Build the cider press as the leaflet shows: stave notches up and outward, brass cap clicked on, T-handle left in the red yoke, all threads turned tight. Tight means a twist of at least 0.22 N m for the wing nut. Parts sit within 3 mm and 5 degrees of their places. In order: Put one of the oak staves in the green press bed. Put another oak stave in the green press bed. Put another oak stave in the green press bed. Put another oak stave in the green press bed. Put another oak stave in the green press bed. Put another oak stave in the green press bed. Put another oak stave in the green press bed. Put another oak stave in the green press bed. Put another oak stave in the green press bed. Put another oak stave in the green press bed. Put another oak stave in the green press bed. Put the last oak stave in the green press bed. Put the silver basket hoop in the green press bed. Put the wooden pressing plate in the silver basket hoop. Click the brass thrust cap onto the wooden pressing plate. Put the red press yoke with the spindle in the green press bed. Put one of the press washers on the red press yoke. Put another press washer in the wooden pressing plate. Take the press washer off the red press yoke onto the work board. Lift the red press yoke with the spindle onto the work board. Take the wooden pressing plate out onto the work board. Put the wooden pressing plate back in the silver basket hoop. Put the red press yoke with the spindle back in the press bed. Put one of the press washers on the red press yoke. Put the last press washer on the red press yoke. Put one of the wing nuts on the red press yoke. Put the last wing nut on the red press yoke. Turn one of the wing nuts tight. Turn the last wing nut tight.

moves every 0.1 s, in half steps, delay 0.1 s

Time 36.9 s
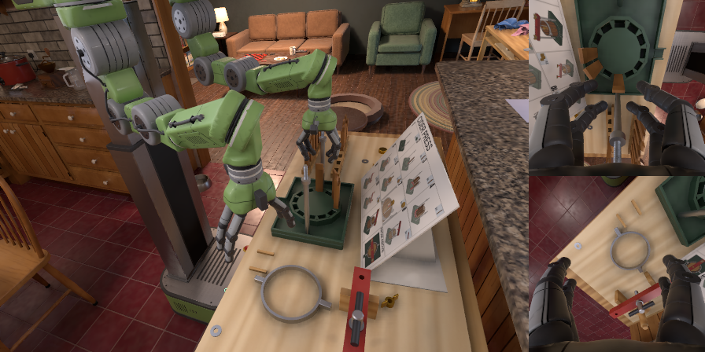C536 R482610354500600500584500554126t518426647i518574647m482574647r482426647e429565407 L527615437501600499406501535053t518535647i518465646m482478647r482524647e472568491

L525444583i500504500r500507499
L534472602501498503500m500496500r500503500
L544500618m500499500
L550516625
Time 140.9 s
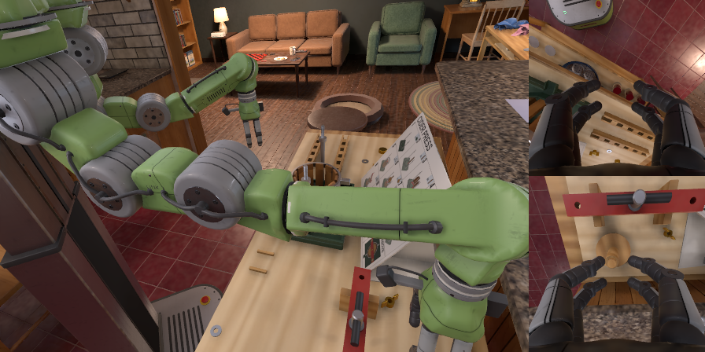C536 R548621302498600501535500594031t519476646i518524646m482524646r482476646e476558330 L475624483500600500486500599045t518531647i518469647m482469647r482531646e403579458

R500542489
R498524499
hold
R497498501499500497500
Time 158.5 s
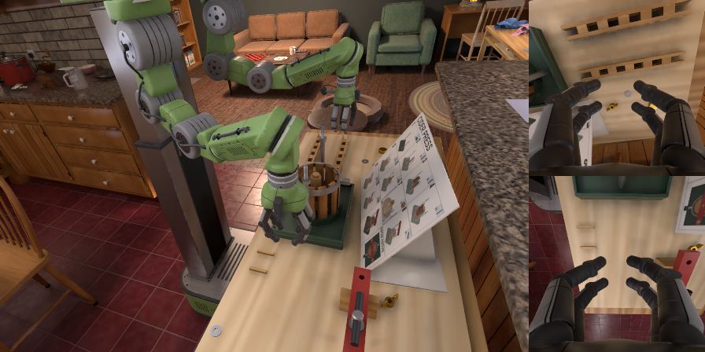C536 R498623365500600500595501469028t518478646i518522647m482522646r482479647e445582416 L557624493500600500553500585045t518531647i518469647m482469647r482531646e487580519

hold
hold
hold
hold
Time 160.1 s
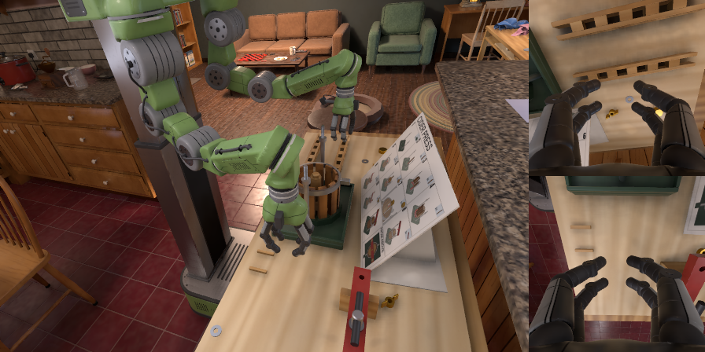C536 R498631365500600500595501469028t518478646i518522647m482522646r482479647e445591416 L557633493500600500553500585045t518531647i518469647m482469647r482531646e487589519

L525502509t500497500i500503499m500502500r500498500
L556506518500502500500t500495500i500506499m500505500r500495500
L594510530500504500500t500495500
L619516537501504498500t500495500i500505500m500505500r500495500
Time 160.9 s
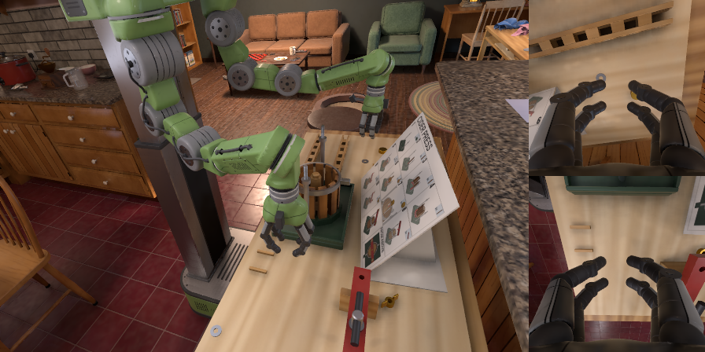C536 R498632364500600500595500469028t518478646i518522647m482522646r482479647e445591416 L588638501498600500557501582028t518522646i518478646m482478646r482523646e514584518

L553554519
L524550510
L505534504
hold
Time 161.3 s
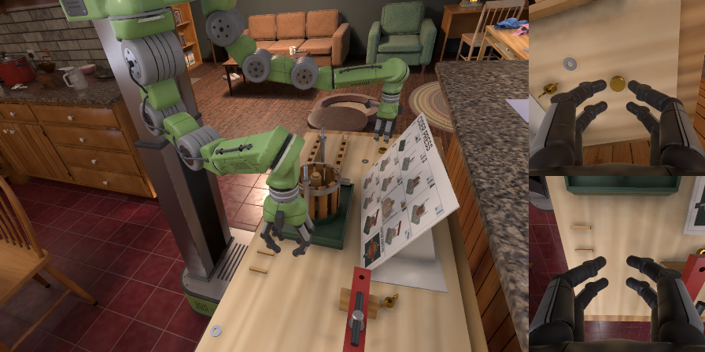C536 R498631365500600500595500469028t518478646i518522647m482522646r482479647e445591416 L601648505498600500558501582029t518523647i518477646m482478646r482523647e525580518

hold
hold
hold
L498498499
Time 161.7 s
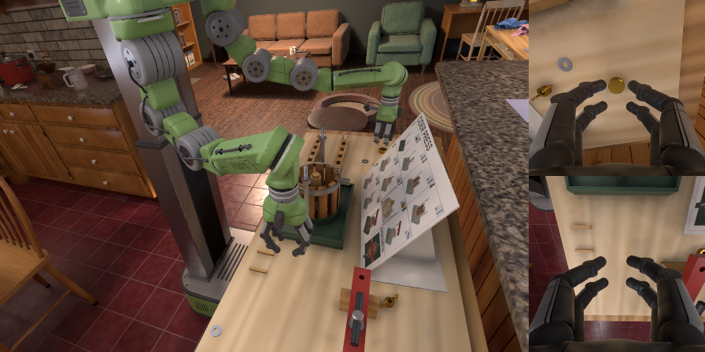C536 R498631365500600500595501469028t518478646i518522647m482522646r482479647e445591416 L601650506500600500558500582029t518523647i518477646m482478646r482523647e525582518

L497498497
hold
hold
hold
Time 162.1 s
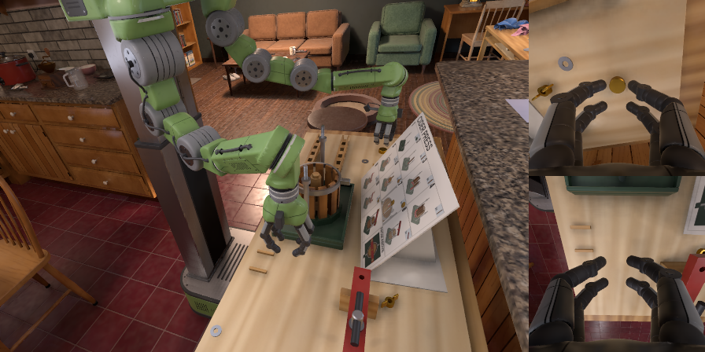C536 R498631365500600500595501469028t518478646i518522647m482522646r482479647e445591416 L601650505500600500558500582029t518523647i518477646m482478646r482523647e525582518

L498514499500502500500
L498532499
L498542499
L498540499
L497532501
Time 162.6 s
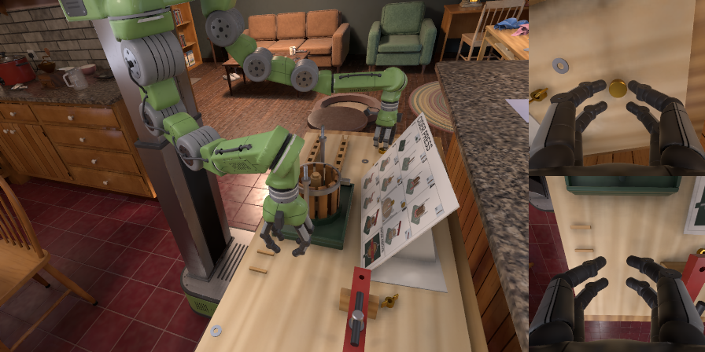C536 R498631365500600500595501469028t518478646i518522647m482522646r482479647e445591416 L601656505500600500559500581029t518523647i518477646m482478646r482523647e526582518

L497520501
L497508501
hold
hold
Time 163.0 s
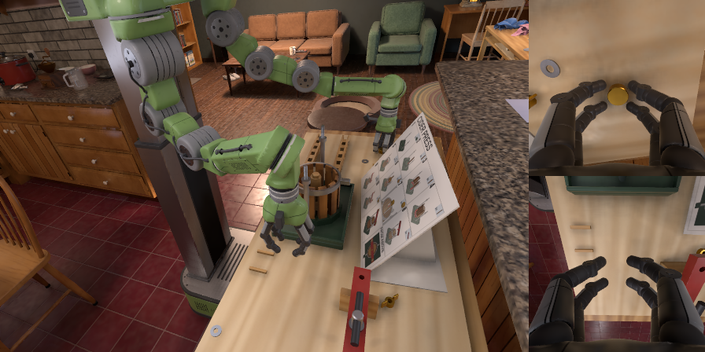C536 R498631365500600500595501469028t518478646i518522647m482522646r482479647e445591416 L601661505500600500558500581029t518523647i518477646m482478646r482523647e526583518

hold
Lt500494500i500505500m500505500r500494500
Lt500489500i500510500m500511500r500489500
Lt500498500i500502500m500502500r500497499
Lt500495498i500508498m500508497r500491497
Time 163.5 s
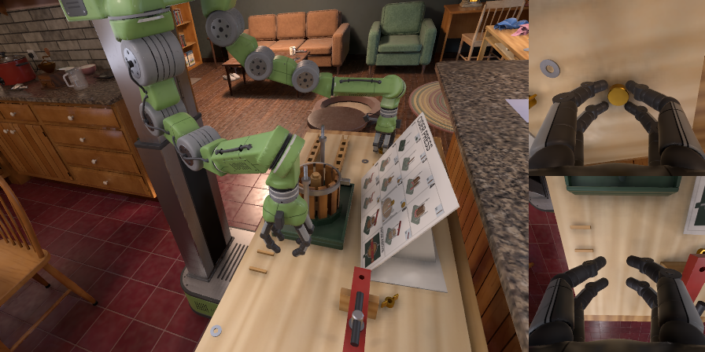C536 R498631365500600500595501469028t518478646i518522647m482522646r482479647e445591416 L601661505500600500558500581019t518517647i518481646m482482647r482518647e526583518

Lt500489496i500515495m500516494r500484494
Lt500486495i500519493m500519493r500481493
Lt500492497i500512496m500512496r500488496
Lt499492497i500512495m500509497
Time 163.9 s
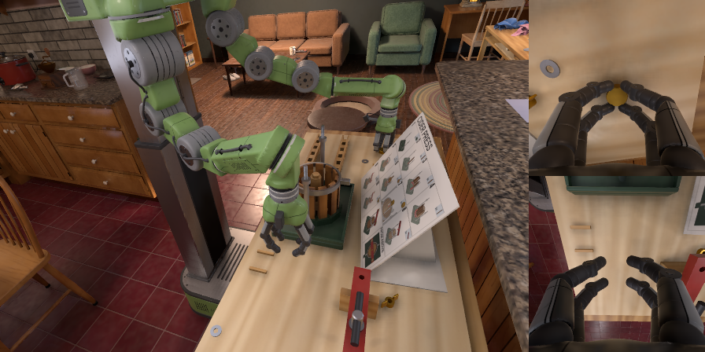C536 R498631365500600500595501469028t518478646i518522647m482522646r482479647e445591416 L601661505500600500558500581007t519511645i518488645m482491644r482509645e526583518

hold
Li500513494m500509496
L497484501t499491496r500490495
L496460498i500514494r500489495
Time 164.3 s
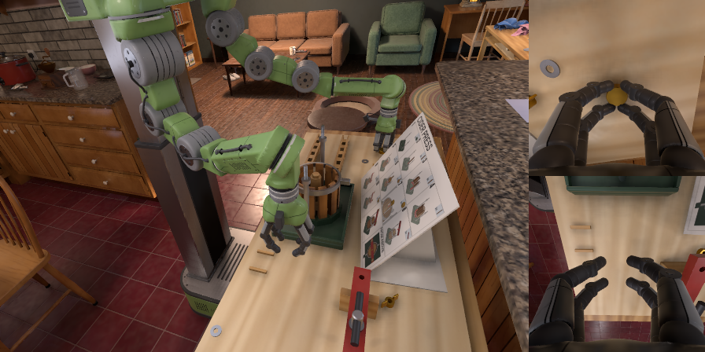C536 R498631365500600500595501469028t518478646i518522647m482522646r482479647e445591416 L601661505500600500558500581007t519512646i518488645m482491645r482509645e526583518

L486438487m500510496
L467422466t499490495i500515493m500511495r500488494
L444420443500500500500t499489495i500516493m500512494r500487494
L428424420
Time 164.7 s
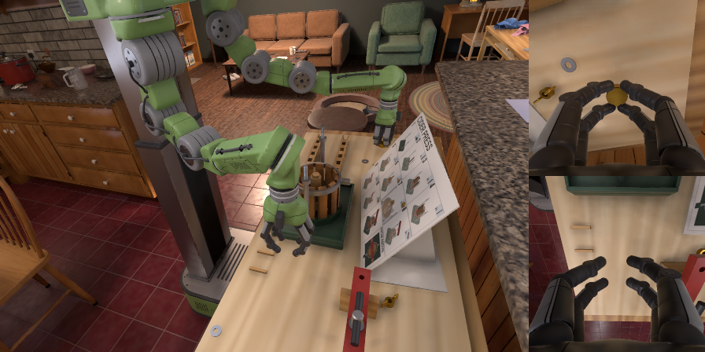C536 R498631365499600500595501469028t518478646i518522647m482522646r482479647e445591416 L598650502500600500558500581007t519511645i518488645m482491644r482509645e522583517

L418434409e447506466
L412438402
L413442400
L411444400
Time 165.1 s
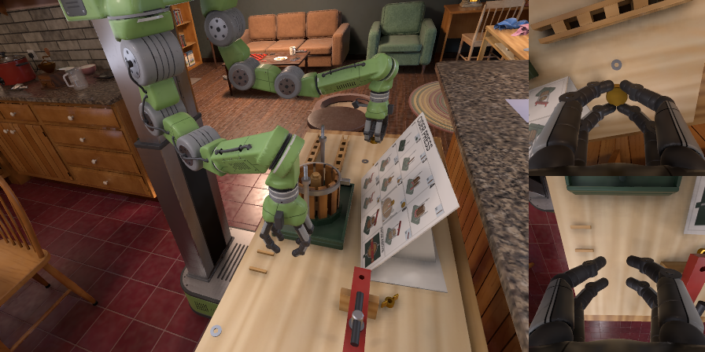C536 R498631364499600500595501469028t518478646i518522647m482522646r482479647e445591416 L583636485502600500558499581007t519511645i518488645m482492644r482508644e510585511

L411446400
L410446401
L410446401
L410448401
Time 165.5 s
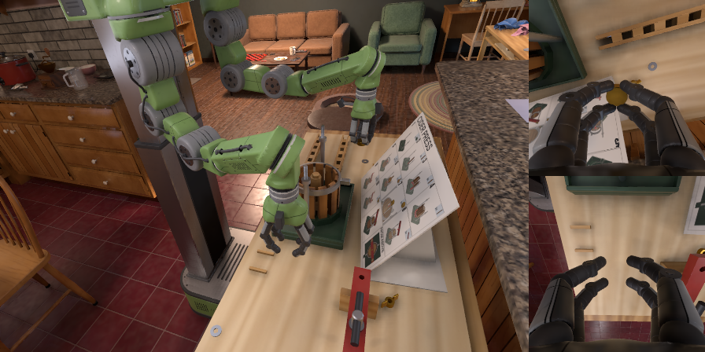C536 R498631364499600500595501469028t518478646i518522647m482522646r482479647e445591416 L565625465502600500558499581007t519511645i518488645m482492644r482508644e500581504

L409448399
L409448399
L407450398m501511496
L406456400
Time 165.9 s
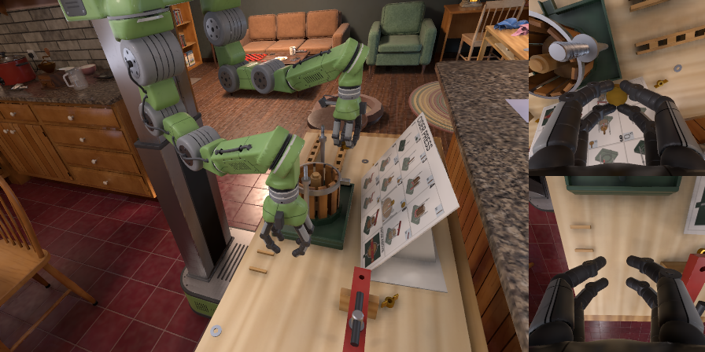C536 R498632364499600500595501469028t518478646i518522647m482522646r482479647e446591416 L547614444502600500558499581007t519511645i518488645m482492644r482508644e493573496

L413468409
L426486424e480486461
L447510446e486506472
L469530471
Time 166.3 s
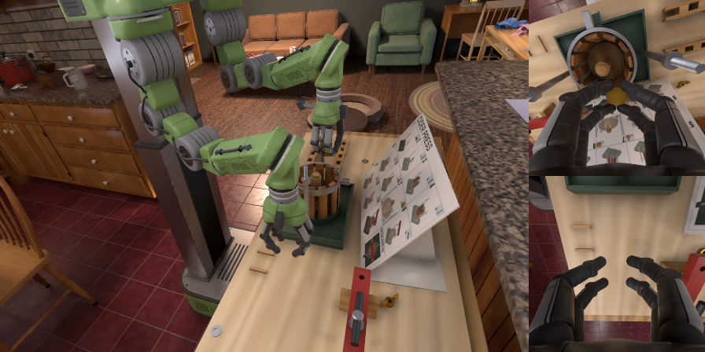C536 R498632364500600500595500469028t518478646i518522647m482522646r482479647e446591416 L530608426501600501558499581007t519511645i518488645m482492645r482508644e487566487

L487532490
L496516500
hold
L498498504
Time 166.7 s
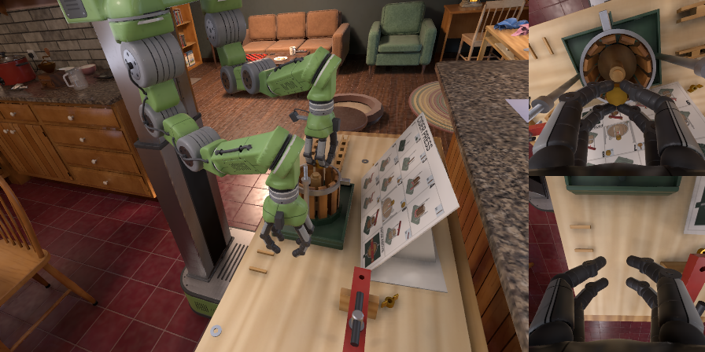C536 R498632364500600500595501469028t518478646i518522647m482522646r482479647e446592416 L526614421501600501558499581007t519511645i518488645m482492645r482508644e486569485

hold
hold
Lt499489495i501516493m501511495r501488495
hold
hold
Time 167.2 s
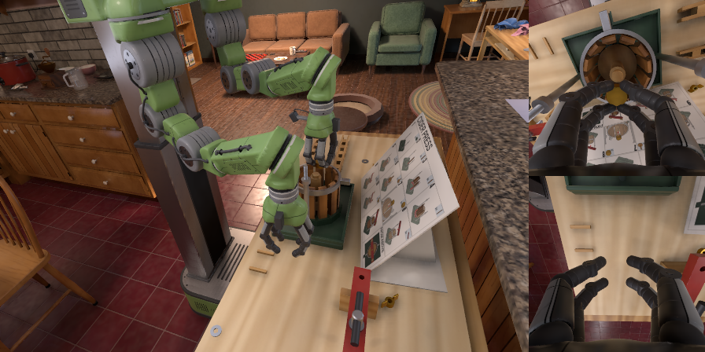C536 R498632364500600500595501469028t518478646i518522647m482522646r482479647e446592416 L526614421501600500558499581007t519511645i518488645m482492645r482508645e486569486

L498498504
hold
L498498504
hold
L498500505
L491510511500498500500
L482520516
L481528518
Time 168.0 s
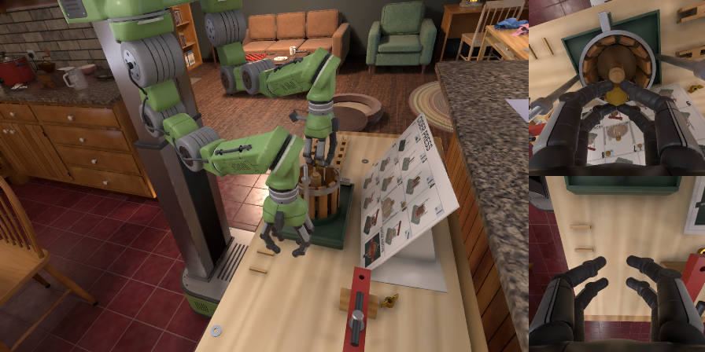C536 R498632364500600500595501469028t518478646i518522647m482522646r482479647e446592416 L525614422501600500558499581007t519511645i518488645m482492645r482508645e486570486

L485528513
L492522508499500502500i501516493m501511495r501488495
L496514505i501516493m501511495r501488495
L498510504i501516493m501511495r501488495
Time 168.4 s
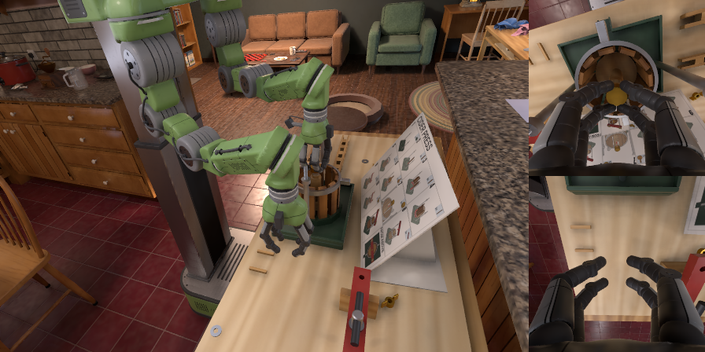C536 R498631364500600500595501469028t518478646i518522647m482522646r482479647e446592416 L522620425500600500558500582007t519511645i518488645m482492645r482508645e483574489

L499510502i501516493m501511495r501488495
L499508502i501516493m501511495r501488495
L498508504i501516493m501511495r501488495
L498504504i501516493m501511495r501488495
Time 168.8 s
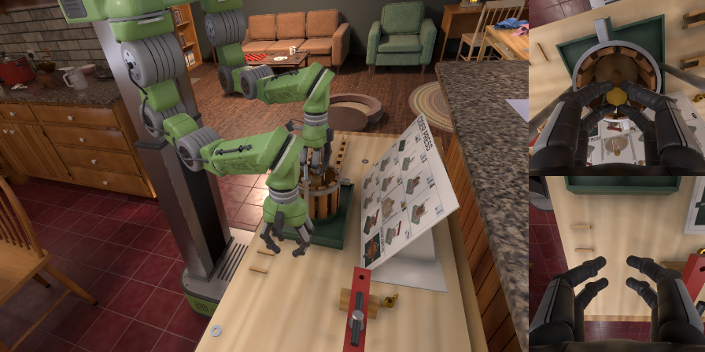C536 R498632364500600500595501469028t518478646i518522647m482522646r482479647e446592416 L522622424500600500558500582007t519511645i518488645m482492645r482508645e483575489

Li501516493m501511495r501488494
Li501516493m501511495r501488494
Li501516493m501511495r501488494
L498502504i501516493m501511495r501489495
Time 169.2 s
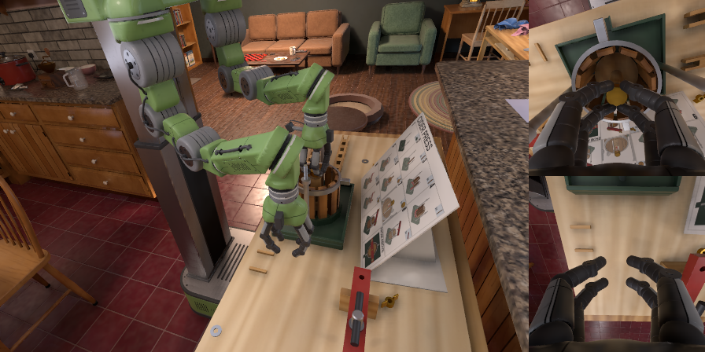C536 R498632364500600500595501469028t518478646i518522647m482522646r482479647e446592416 L522623425500600500558500582007t519511645i518488645m482492644r482508645e483576490

L499510502i501516493m502511495r502489495
L497520501i502516493m502511495r502489495
L497522503i502516493m502511495r502489495
L498516504i502516493m502510495r502489495
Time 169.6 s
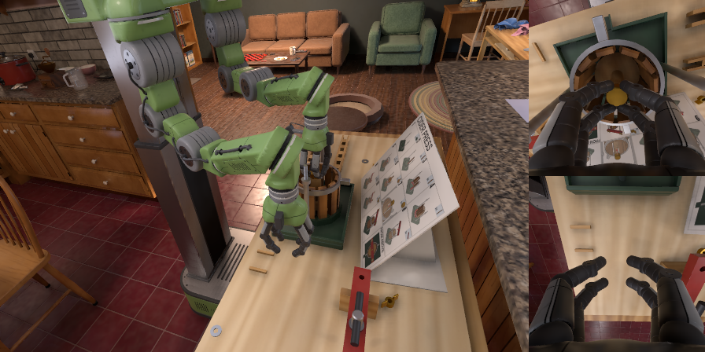C536 R498632364500600500595501469028t518478646i518522647m482522646r482479647e446592416 L522625424500600500558500582006t519511645i518488645m482492644r482508645e483577490

L498518504i502516493m502510496r502489495
Li502516493m502510495r502489495
Li502515493m502510495r502489495
Li502515493m502510495r502489495
L498504504i502515493m502510496r502489495
L498496504i502515493m502510496r502489495
